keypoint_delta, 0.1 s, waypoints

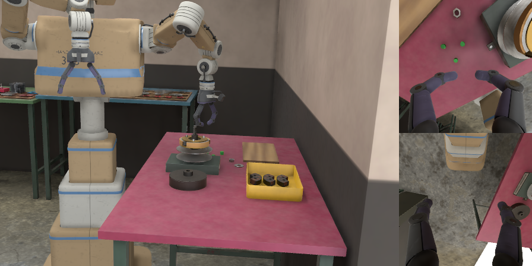R -406 233 1557, 0 100 0, 100 0 9, 126, tips 0 -74 146, 0 74 147. L 36 387 1734, 0 100 -1, -63 -1 -77, 31, tips 0 25 130, 0 -22 131. Base. Camera 513, 1 23 97, 100 -3 0

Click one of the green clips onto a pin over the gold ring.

R500500500 L507551531504500504499499496t500497500i500500500 B499500500
